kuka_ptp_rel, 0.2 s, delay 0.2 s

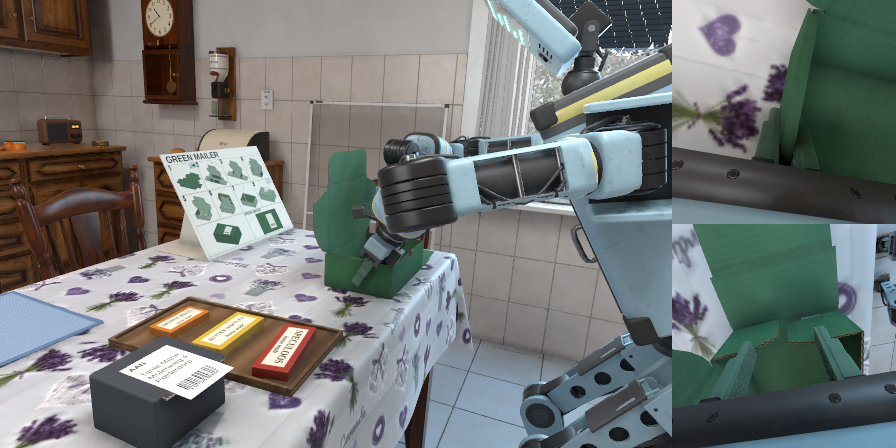R joints 107 27 -81 99 -101 94 -17, 504 -99 84, 1 0 -100, -100 5 -1, 63. L joints 110 40 -102 119 -137 73 -94, 515 144 34, 51 -4 -86, -5 -100 1, 10. Torso joints 370. Base. Camera 201 1069 394, 36 -90 -24, -92 -38 3

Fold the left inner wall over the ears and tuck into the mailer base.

R: GRIP(64.8)
L: PTP_REL {A1 -0.69, A2 0.05, A3 -0.32, A4 -0.54, A5 -0.82, A6 -0.65, A7 0.01}
L: GRIP(6.7)
